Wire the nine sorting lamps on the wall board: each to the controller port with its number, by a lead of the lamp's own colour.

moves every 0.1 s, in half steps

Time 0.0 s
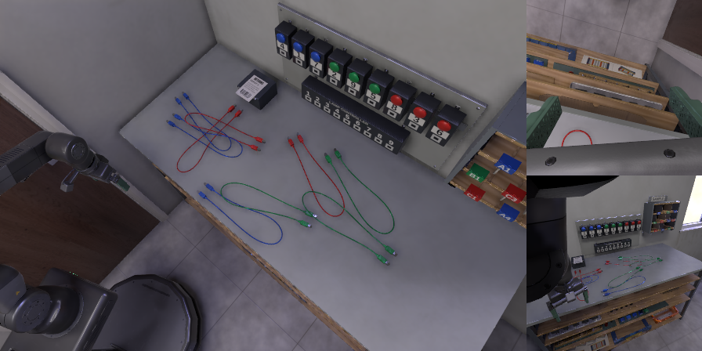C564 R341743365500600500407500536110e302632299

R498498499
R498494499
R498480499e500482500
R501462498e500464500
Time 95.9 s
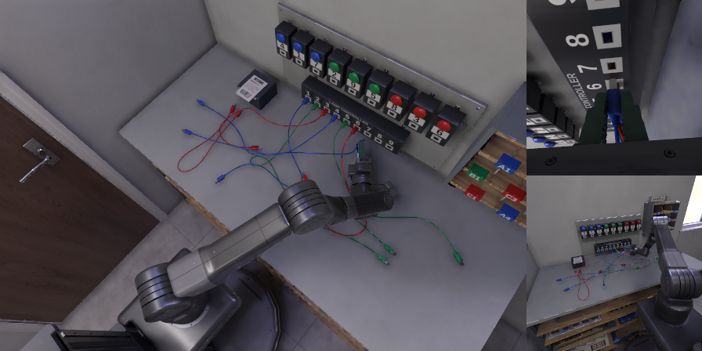C564 R551766400510500600499600500013e497688315

hold
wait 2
R497498503
R496498504
R494498503
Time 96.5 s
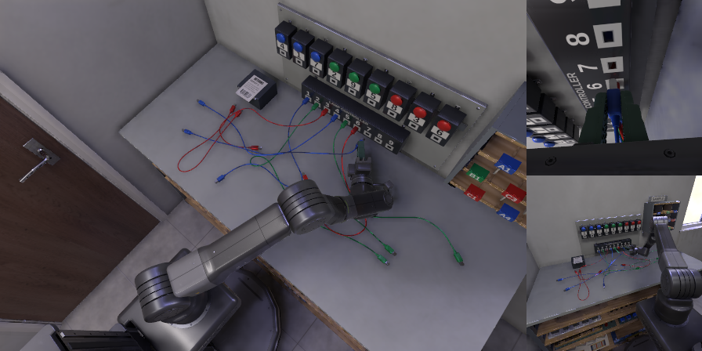C564 R551765401510501600499600499013e497688316

hold
hold
R508498512
R517498522
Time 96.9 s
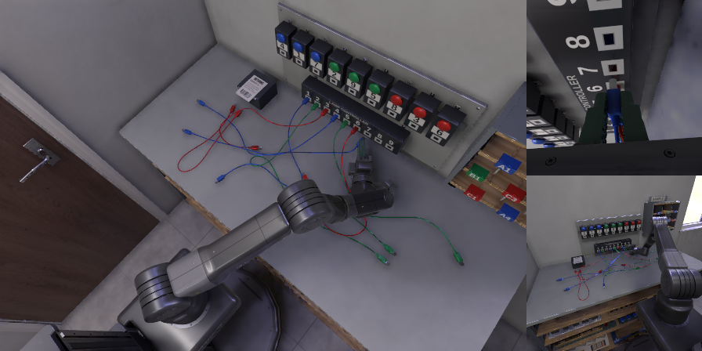C564 R552765402509501600500600499013e497688316

R515500522
R509498516
R509496513
R509498513
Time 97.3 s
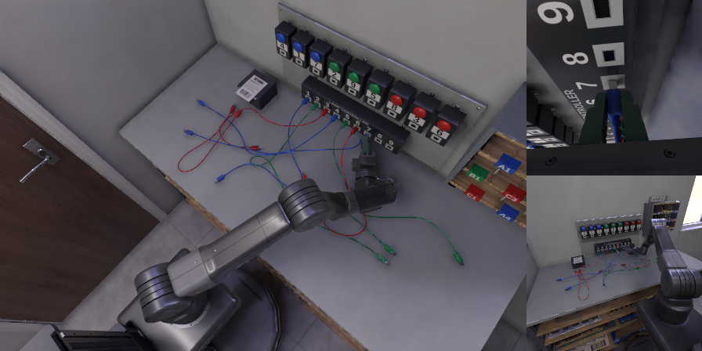C564 R555765406509501600499600500013e497691318

R512498516
R513498518
R512498516
R509498513499502499500
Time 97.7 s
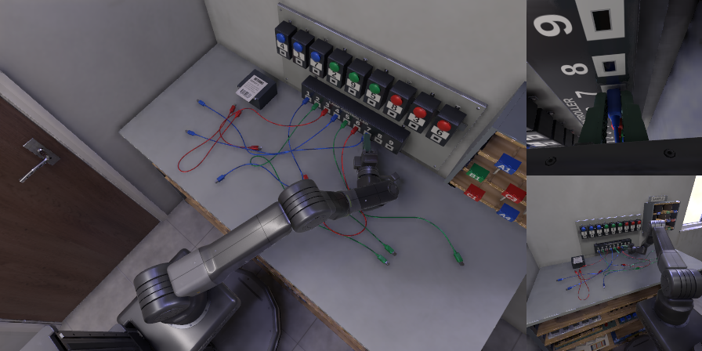C564 R556765408509500600499600500013e497694319

R508498512
hold
R504498507
R501498504
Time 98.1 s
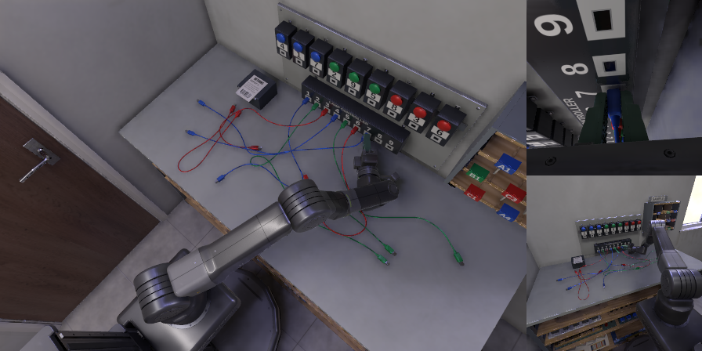C564 R556765408509501600500600499013e497694319

R497498500
R496498498
R494498497
hold
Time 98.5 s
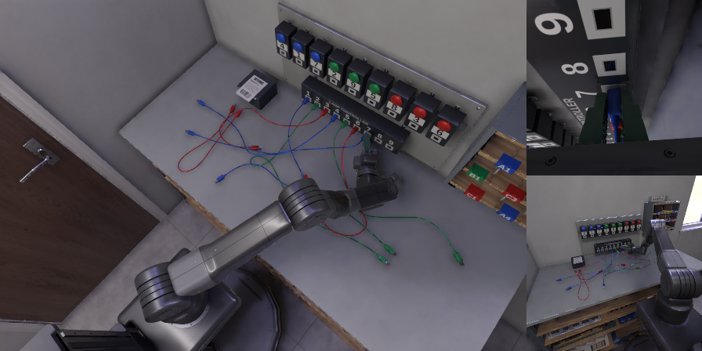C564 R556765408510501600500600499013e497692319

hold
R496498498500500500517
R497498500
hold
R496496493
R493496463
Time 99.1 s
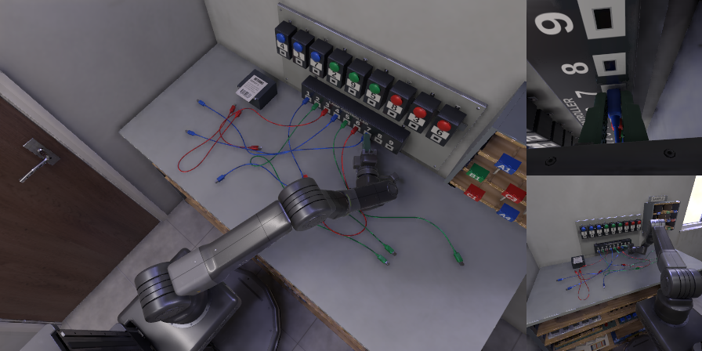C564 R556765407510501600500600499013e497692319

R487496426
R474490394497502506500
R455482400494502511500
R420476445485502511500
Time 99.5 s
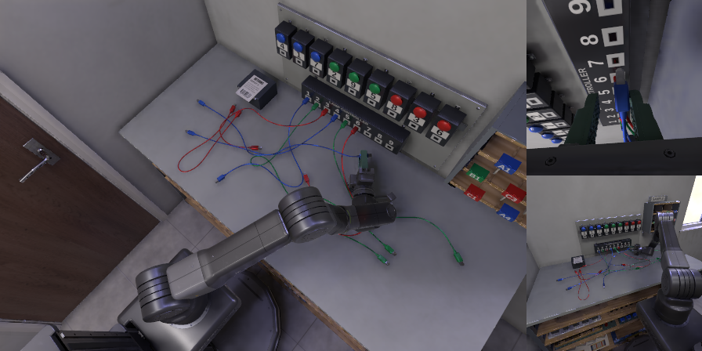C564 R549763388511505599495600496030e497682309

R392472488477502507500
R377472517467500500500
R380478528462496491500
R381480535464492484500
